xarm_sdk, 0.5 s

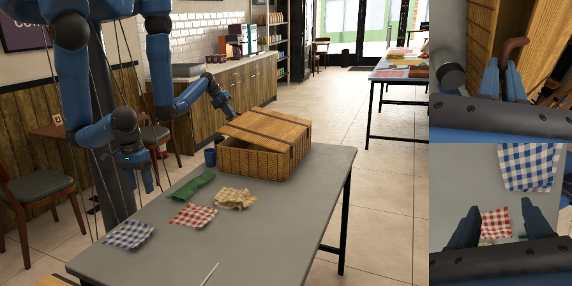R 311 -259 985, 9 0 -100, -100 0 -9, 61. L 250 495 1004, 59 -1 -81, 81 1 59, 12. Base. Camera 997 -924 1451, -49 80 -34, 87 49 -7
right.set_servo_cartesian([311.0, -259.2, 984.9, -174.9, 0.0, -90.2])
right.set_gripper_position(551)
left.set_servo_cartesian([249.9, 494.7, 1003.8, 143.8, 0.7, 90.2])
left.set_gripper_position(107)
base.move(0.0, 0.0, 0.0)

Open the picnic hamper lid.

right.set_servo_cartesian([311.0, -259.3, 984.8, -174.9, 0.0, -90.2])
left.set_servo_cartesian([277.0, 495.8, 1080.6, 138.3, 0.4, 90.2])
left.set_gripper_position(75)
